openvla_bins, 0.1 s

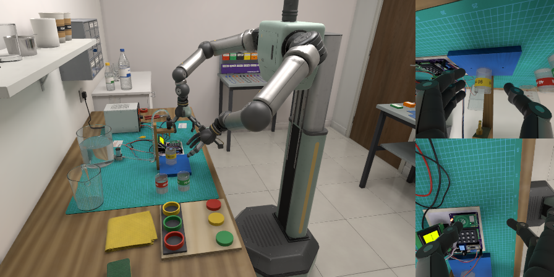R -137 -48 1576, -1 91 42, 99 -6 14, 79, tips 0 -49 145, 23 102 129, 0 48 146, -23 102 130. L -79 54 1326, -72 60 35, -8 43 -90, 69, tips 0 44 145, 23 -42 147, 0 -43 147, -23 -43 146. Base. Camera 710, 1 -91 -42

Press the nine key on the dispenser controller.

129 133 117 128 128 128 160 128 128 128 128 128 128 128 128 128 128 128 128 128 128 128 128 128 128 141 128 128 128 128 128 128 128 128 128 128 128 128 128 128 128
